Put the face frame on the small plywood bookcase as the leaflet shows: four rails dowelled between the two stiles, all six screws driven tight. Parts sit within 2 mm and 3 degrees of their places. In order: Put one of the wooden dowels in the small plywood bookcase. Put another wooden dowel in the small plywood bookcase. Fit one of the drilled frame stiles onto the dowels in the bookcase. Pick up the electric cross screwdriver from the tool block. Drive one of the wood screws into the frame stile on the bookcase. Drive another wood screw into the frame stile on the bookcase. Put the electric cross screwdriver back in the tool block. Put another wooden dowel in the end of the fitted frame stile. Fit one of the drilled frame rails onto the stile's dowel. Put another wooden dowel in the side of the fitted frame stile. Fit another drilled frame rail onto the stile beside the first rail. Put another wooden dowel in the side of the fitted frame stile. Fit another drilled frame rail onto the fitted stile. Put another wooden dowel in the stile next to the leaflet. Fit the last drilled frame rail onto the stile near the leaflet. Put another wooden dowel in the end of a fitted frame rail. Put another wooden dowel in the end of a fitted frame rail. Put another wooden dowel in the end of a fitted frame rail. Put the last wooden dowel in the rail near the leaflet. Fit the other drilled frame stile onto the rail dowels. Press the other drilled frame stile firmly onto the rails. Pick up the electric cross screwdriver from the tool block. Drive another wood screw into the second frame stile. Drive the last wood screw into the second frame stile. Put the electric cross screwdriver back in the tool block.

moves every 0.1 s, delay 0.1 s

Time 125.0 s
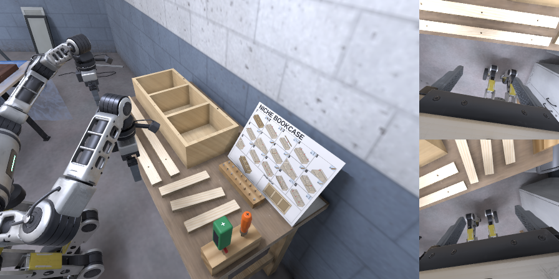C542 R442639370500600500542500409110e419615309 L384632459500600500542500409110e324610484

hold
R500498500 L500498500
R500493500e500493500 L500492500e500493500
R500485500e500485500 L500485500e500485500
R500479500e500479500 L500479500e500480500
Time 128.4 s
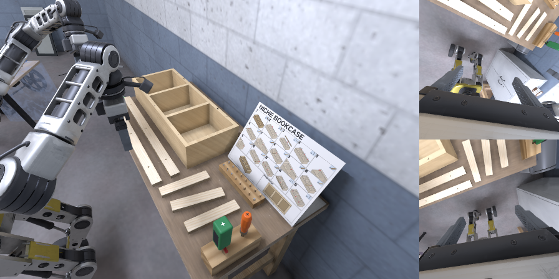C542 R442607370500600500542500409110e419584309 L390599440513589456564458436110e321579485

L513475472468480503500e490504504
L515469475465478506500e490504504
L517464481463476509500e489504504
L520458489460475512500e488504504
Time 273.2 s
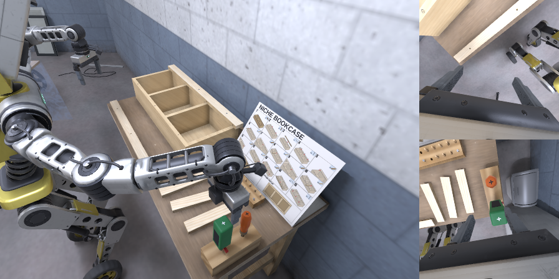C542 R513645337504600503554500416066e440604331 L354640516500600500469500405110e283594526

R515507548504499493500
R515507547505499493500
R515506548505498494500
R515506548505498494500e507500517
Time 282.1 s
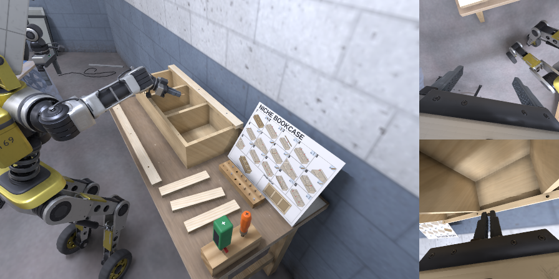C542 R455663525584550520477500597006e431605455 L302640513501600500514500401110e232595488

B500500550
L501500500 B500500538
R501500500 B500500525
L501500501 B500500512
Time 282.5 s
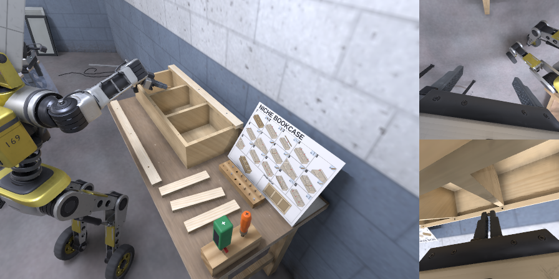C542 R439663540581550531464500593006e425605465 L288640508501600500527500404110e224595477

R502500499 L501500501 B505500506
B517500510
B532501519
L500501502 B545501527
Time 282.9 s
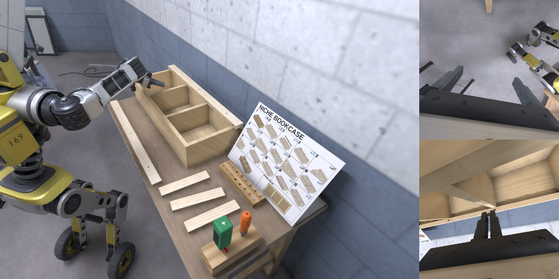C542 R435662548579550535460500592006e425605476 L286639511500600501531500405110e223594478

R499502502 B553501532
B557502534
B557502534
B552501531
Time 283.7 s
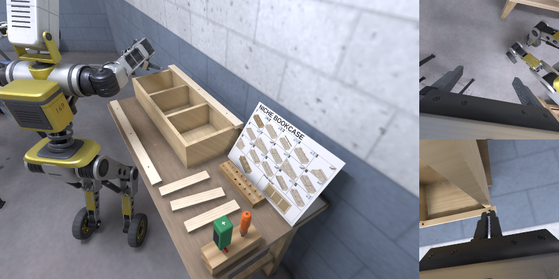C542 R419663602573550546446500584006e421605526 L278640541500600500546500411110e222594497

R501498498501500500500
hold
hold
hold
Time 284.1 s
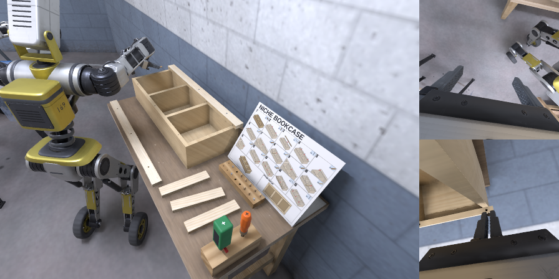C542 R419663603573550547446500584006e422605526 L278639541500600500546500411110e222594497

hold
R500500500
R503501499
R507503498500501500500
R511505499
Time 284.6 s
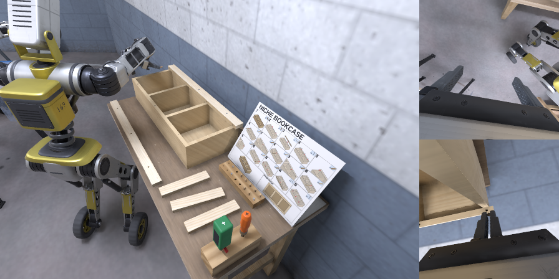C542 R421663602573550547446500584006e423605526 L278640541500600500546500411110e222594497

R513507500500501500500
R512506503
R510504504
R507502504
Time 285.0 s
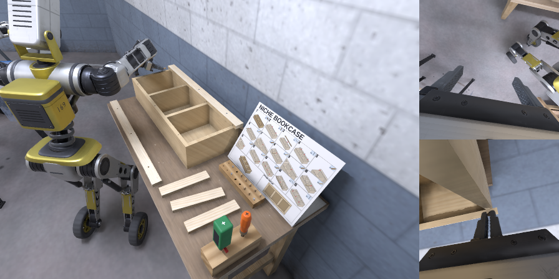C542 R425665603573550546447500585006e424607526 L278639541500600500546500411110e222594497

R504501503
R501500501
R500500500
hold
hold
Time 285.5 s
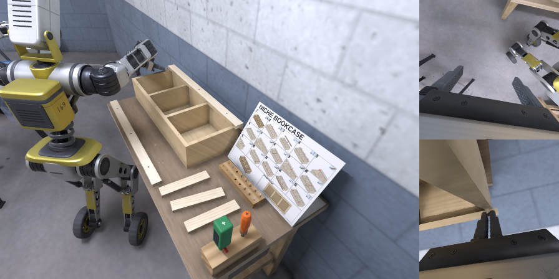C542 R427666604573550546447500585006e425607526 L278640541500600500546500411110e222594497

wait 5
R502502500
R504503502
R506503503499501500500
R506502504
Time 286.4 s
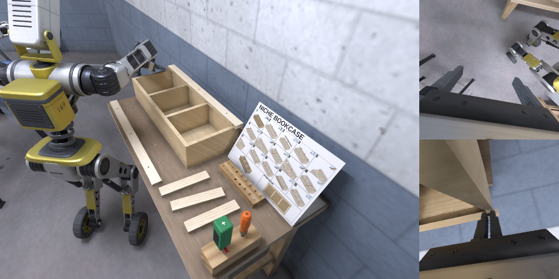C542 R428667605573550546447500585006e425608526 L278640541500600500546500411110e222594497

R505501504
R505500503
R503500502
R502500501
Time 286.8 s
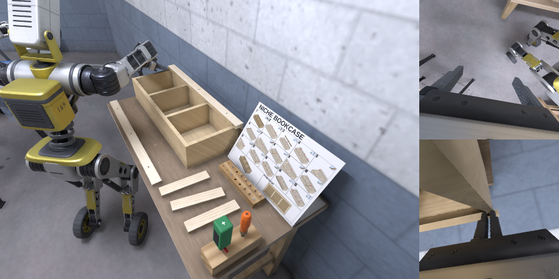C542 R430667606574550545448500585006e424609526 L278640541500600500546500411110e222594497

hold
hold
R503500501
R504500502
R504500502
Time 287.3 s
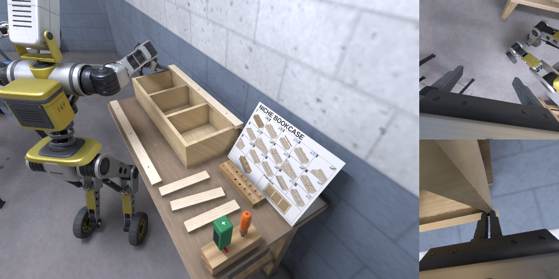C542 R431667606573551545447500585006e425609526 L278640541500600500547500411110e222594497

hold
R502500501501500499500
R501500500
R499500499
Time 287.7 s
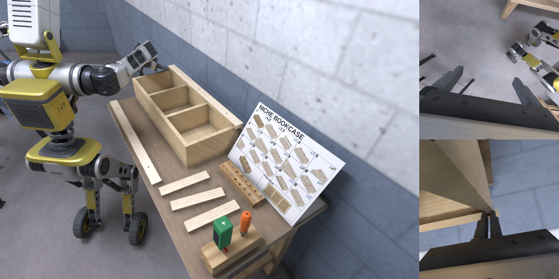C542 R431667606574550545447500585006e425609526 L278640541500600500546500411110e222594497

R498500499
hold
hold
R498500498499500500540
R498500498499500500540
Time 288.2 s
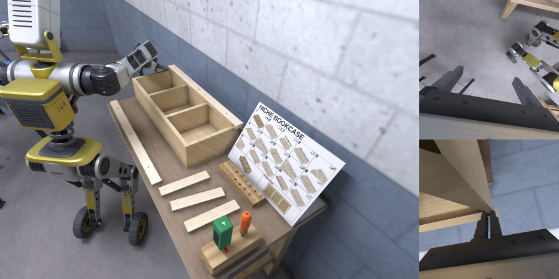C542 R431667606574550546447500585009e425609526 L278640541500600500546500411110e222594497

R499500500500500500540
R500500501500500500526
hold
hold
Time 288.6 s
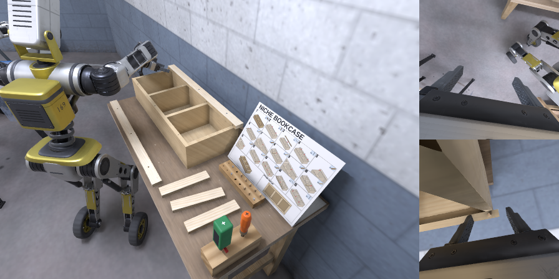C542 R430667606574550545447501585073e425609526 L278640541500600500546500411110e222594497

R498498499
R495495497
R492488494501500501500
R490478490501501502500
R496474485501503505500
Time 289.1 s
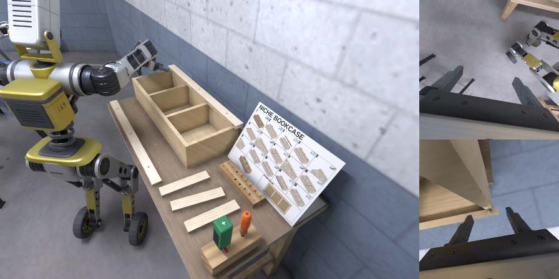C542 R428665605574550546447500585073e425607526 L278640541500600500547500411110e222594497

R508477481503506509500e522478487
R522484476505508514500
R532490473506511518500
R537495471506513520500
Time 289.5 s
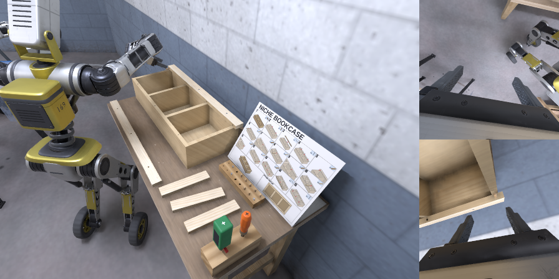C542 R431655596570558543454489588073e435599520 L278640541500600500546500411110e222594497

R538498471506514520500
R538500470505515519500
R538501470504515519500
R538502470504516518500e529502462
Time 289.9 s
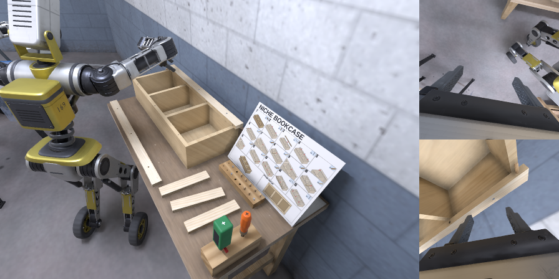C542 R450653582556575534483470594073e457599501 L278640541500600500546500411110e222594497

R538502470503517517500
R538502470502517517500
R538502470502518517500
R537502469501518516500
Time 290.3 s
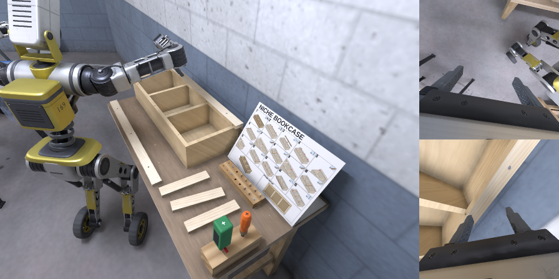C542 R466654569542587525516465592073e467601485 L278640541500600500547500411110e222595497

R537502469500518516500
R537502470499519516500
R537502470498520515500
R536505470497520514500
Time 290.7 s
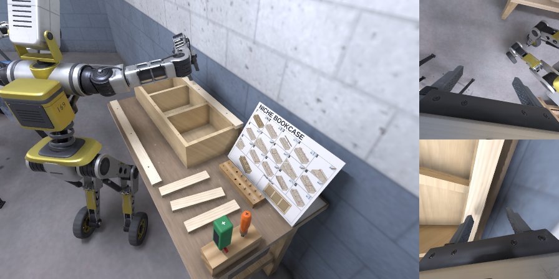C542 R483655555525596515550474583073e471604474 L278639541500600500547500411110e222594497

R536509470496520513500
R535512471496520512500
R533514473495519512500
R527513478496516510500e499499505
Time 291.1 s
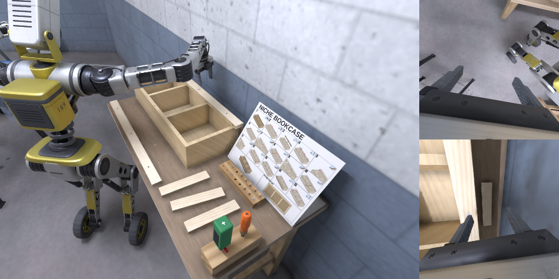C542 R497658544511599506573488567073e472606471 L278640541500600500546500411110e222594497

R519509485497511506500
R511504491498506503500
hold
hold
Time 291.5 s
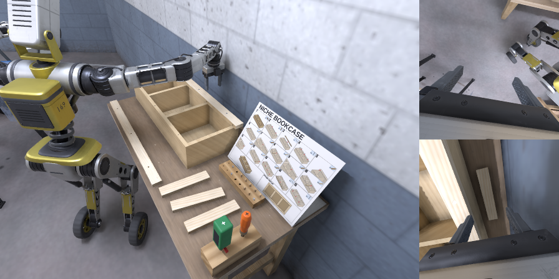C542 R506663537500600500585501553073e472606473 L278640541500600500546500411110e222594497

hold
R503505502
R505512504
R506520504
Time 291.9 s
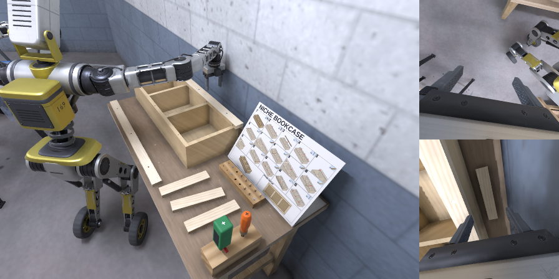C542 R506663537500600500585500553073e471606474 L278640541500600500547500411110e222594497

R506526504500500499500
R504530502
R502531501
R501532500
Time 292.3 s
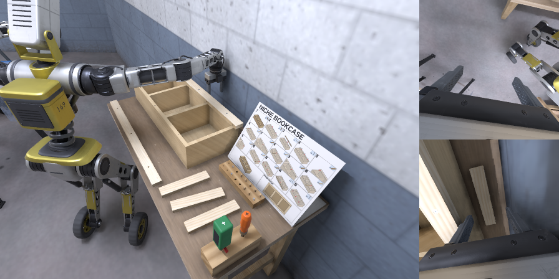C542 R508676538501600499585500553073e470611478 L278640541500600500546500411110e222594497

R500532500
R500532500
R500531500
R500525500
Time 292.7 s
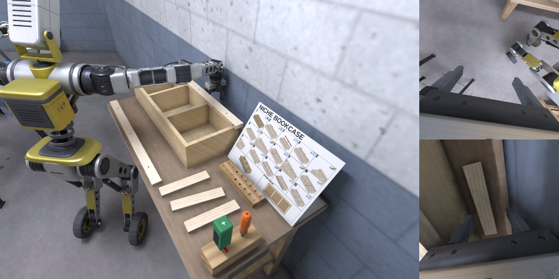C542 R509688539501600499585500553073e469615481 L278640541500600500546500411110e222594497

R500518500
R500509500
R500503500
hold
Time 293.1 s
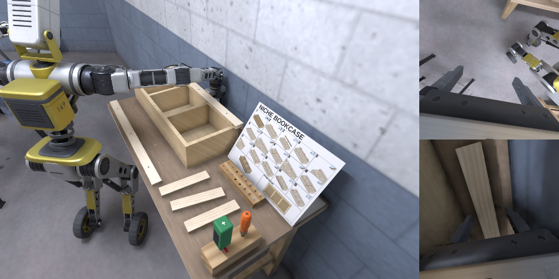C542 R508697538501600499585500553073e468619483 L278640541500600500546500411110e222594497

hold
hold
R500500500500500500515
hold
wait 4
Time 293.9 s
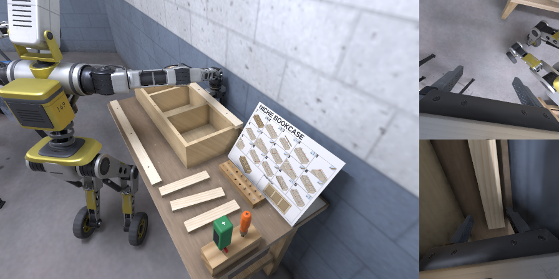C542 R508697538501600500585500553086e468619483 L278640541500600500546500411110e222594497

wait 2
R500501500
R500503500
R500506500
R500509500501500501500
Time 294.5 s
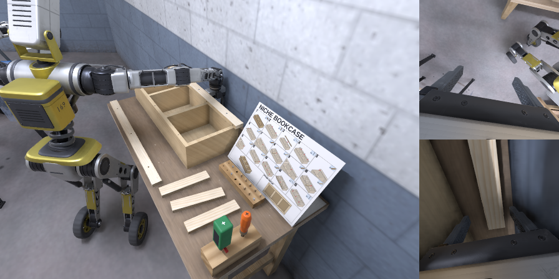C542 R508697538501600500585500553088e468619483 L278640541500600500546500411110e222594497

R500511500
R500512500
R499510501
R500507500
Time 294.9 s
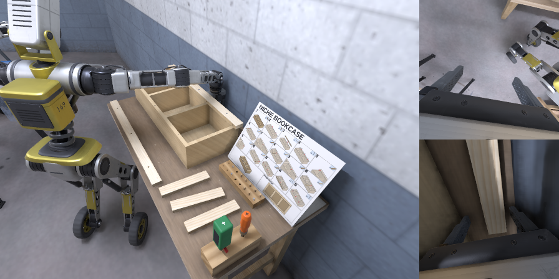C542 R508702538500600500585500553088e467622485 L278639541500600500546500411110e222594497

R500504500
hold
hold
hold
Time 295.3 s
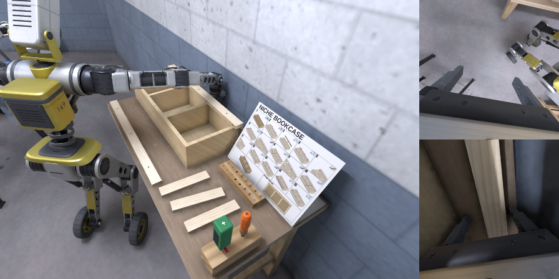C542 R508704539500600501585500553088e467623486 L278640541500600500546500411110e222594497

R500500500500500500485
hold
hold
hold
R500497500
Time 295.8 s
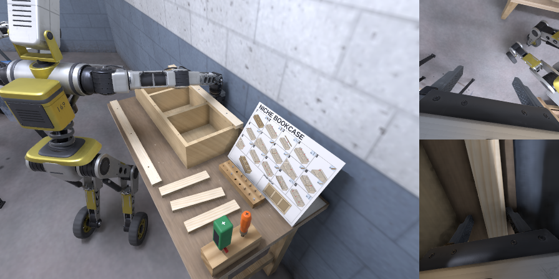C542 R508704539500600501585500553073e467623486 L278640541500600500547500411110e222594497

R500492500e502492498
R500484500
R500475500
R500468499
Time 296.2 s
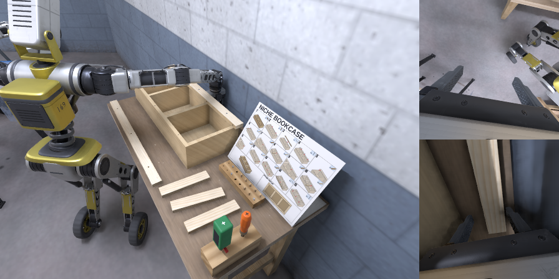C542 R508699539500600501585500553073e468620484 L278640541500600500547500411110e222594497

R500465499
R500464500
R500464501
R500464500
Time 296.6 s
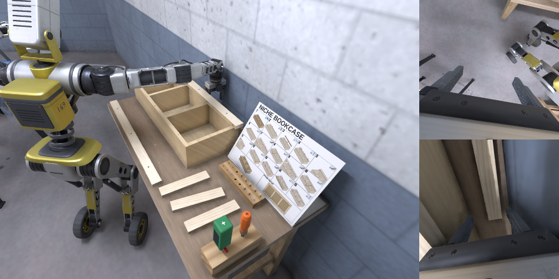C542 R508683539500600501585500553073e470614479 L278640541500600500547500411110e222594497

R500465500
R499464499e501487496
R497463498e501484495
R493461496499501500500e501486491
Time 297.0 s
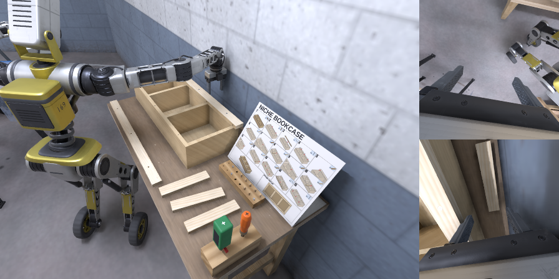C542 R508667538500600501585500553073e471609477 L278640541500600500546500411110e222594497

R487459492499502500500
R483457490500503500500
R481456488500503500500
R480456488500503500500
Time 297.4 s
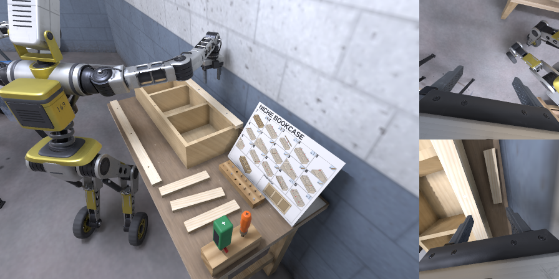C542 R502649535500600501587499550073e472604470 L278640541500600500546500411110e222594497

R479456488499504501500
R480456487499504501500
R480457488499503500500
R481461489499503500500e498484496
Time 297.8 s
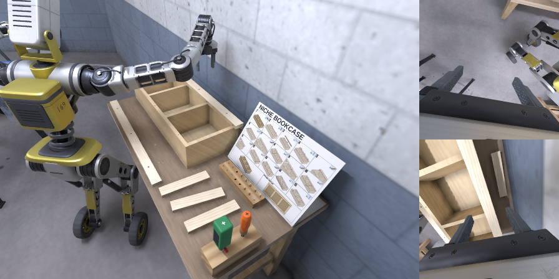C542 R492627528501600500589499545073e472601465 L278640541500600500546500411110e222594497

R484468492e496476494
R488472493500502501500e495475493
R490475493500502501500e495478494
R491479494500502500500e495480494
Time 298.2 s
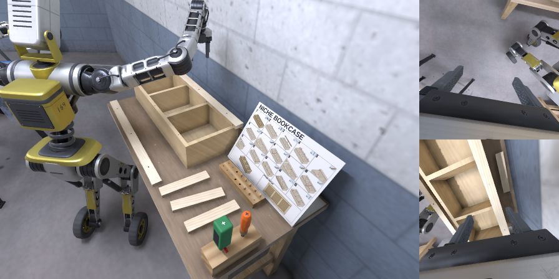C542 R487616525500600500591500542073e471593463 L278640541500600500547500411110e222595497

R493485496e496485495
R497493498e498493498
Re499498500
R500500500
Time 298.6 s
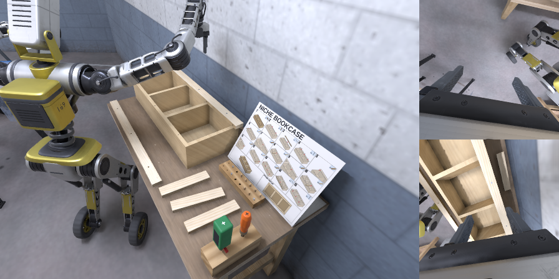C542 R485611524500600500591500541073e470587461 L278640541500600500546500411110e222595497

hold
B499500502
B499500514
B500500531
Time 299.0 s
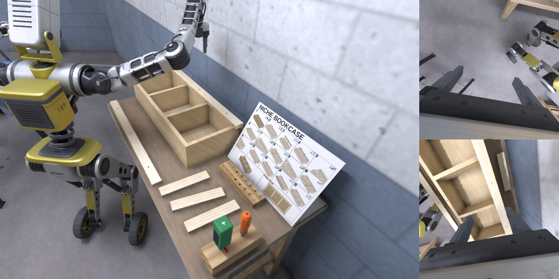C542 R484610524500600500591500541073e469587461 L278639540500600500547500412110e222595497

R499500501 B501500544
R499500502 L499501500 B500500544
B500500533
B500500515
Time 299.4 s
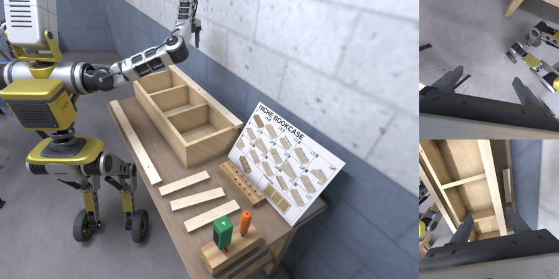C542 R474610542500600500585500552073e467587475 L267640532500600500557500418110e217595483

R501500499 L501499501
hold
hold
R500500500
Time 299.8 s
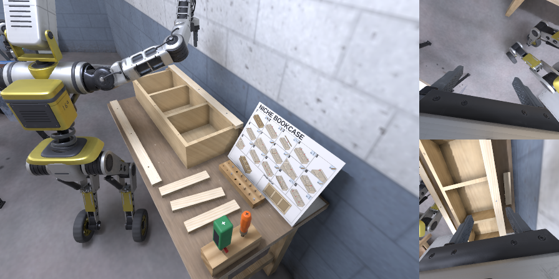C542 R473610543500600500585500553073e467587478 L266639531500600500558500419110e216594480

hold
hold
R503506501500500500506
R507514502e504513502
R513526503e506521502
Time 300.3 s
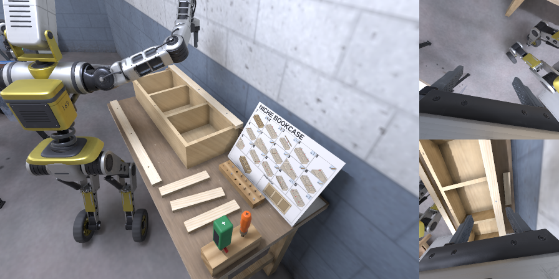C542 R474612543500600500585500553073e467587478 L266639531500600500558500419110e216594480

R518536504e506523499
R520541505e505520498
R521542506e504517499
R522543506
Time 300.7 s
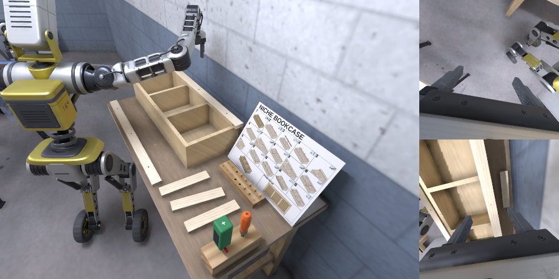C542 R482628545500600500585500553079e469596479 L266639531500600500558500419110e216595480

R522544505
R522544505
R522543506
R521541506
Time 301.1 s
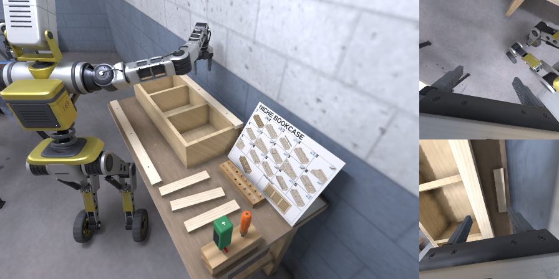C542 R493650548500600500585500553079e470602480 L266639531500600500558500419110e216595480

R519537505e499509510
R514528504e499510508
R509518502
R504508501
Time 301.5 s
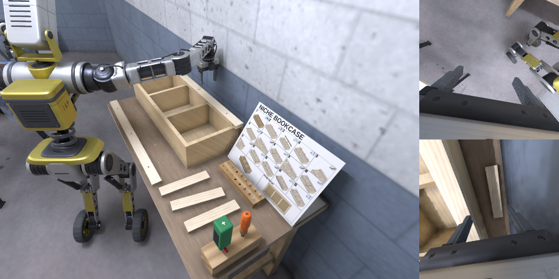C542 R499662550500600499585500553079e470605483 L266639531500600500558500419110e216594480

R501502501
hold
hold
R502505501500501500497
R504512503
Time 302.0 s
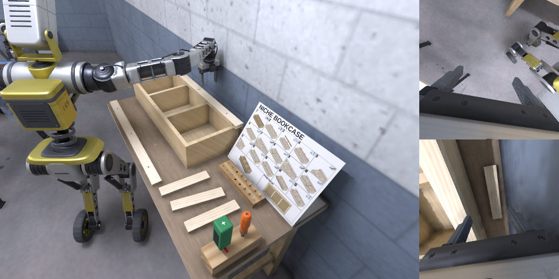C542 R499663550500600500585500553079e469605484 L266639531500600500558500419110e216594480

R506521504
R505526503
R503530502
R501532501
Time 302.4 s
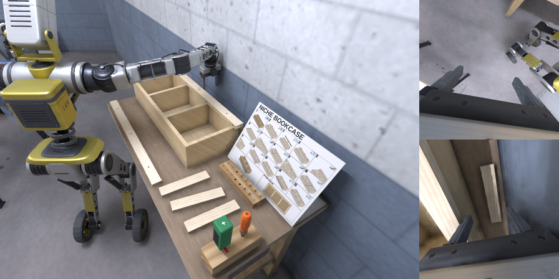C542 R501673551500600500585500553076e468608489 L266639531500600500558500419110e216594480

R500533500
R500532500
R500532501
R501532500
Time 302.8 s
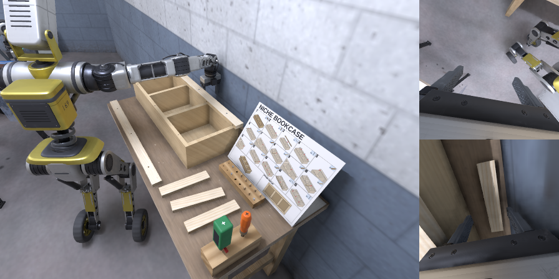C542 R501686551500600500585500553076e467611491 L266639531500600500558500419110e216594480

R500529500
R500523500e496509510
R500518500e496506509
R500516500
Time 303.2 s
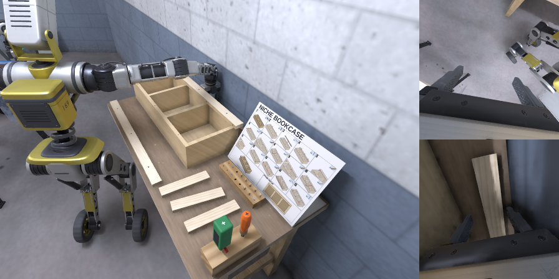C542 R502699551500600500585500553076e465617496 L266639531500600500558500419110e216594480

R500513500
R500509500
R500504500
hold
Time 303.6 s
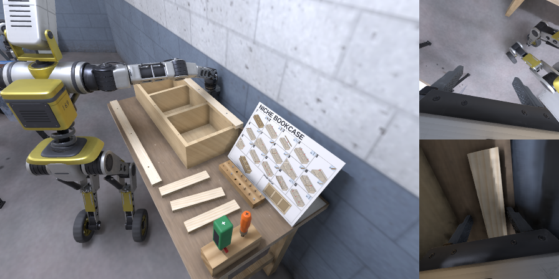C542 R501704551500600500585500553076e464619498 L266639531500600500558500419110e216594480

hold
R500500500500500501460 L500500500500500500460
R500500500500500501460 L500500500500500500460
R500500500500500500460 L500500500500500500460
